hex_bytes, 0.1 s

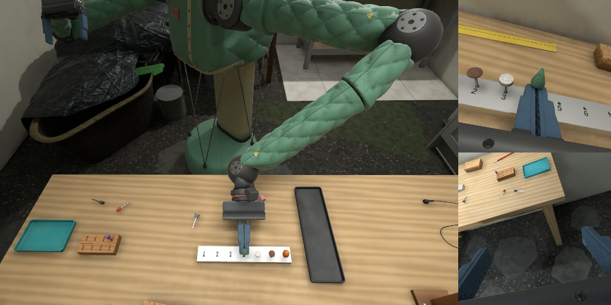R -529 345 775, 6 67 -74, -99 10 1, 110. L 24 639 204, -1 38 -92, -100 0 1, 2. Camera 1473, -2 77 64, 100 2 0

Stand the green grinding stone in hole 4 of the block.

800800800800800800000800800800800800800FFF
